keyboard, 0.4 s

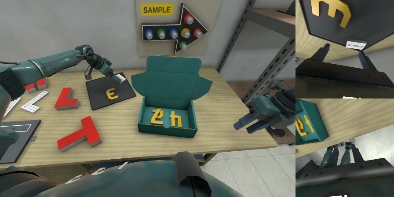R 327 367 218, -26 97 3, 96 26 -13, 40. L -193 427 595, 42 84 34, -62 -1 78, 91. Base. Head 15 46. Camera 508, 0 72 69, 100 0 0

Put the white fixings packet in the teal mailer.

L> a6 f11 w49 i1 q5 l2
